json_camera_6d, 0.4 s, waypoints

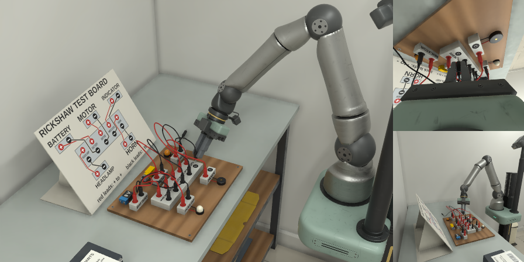R 6 71 1607, -45 88 17, 61 44 -66, 10. Camera 1048, -2 -83 -56
{"arm": {"position": [0.006, 0.071, 1.607], "rotation": [0.653, 0.188, 0.734, 0.613, 0.439, -0.657], "gripper": 0.010}}

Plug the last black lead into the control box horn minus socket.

{"arm": {"position": [0.005, 0.073, 1.607], "rotation": [0.651, 0.188, 0.736, 0.615, 0.437, -0.656], "gripper": 0.000}}
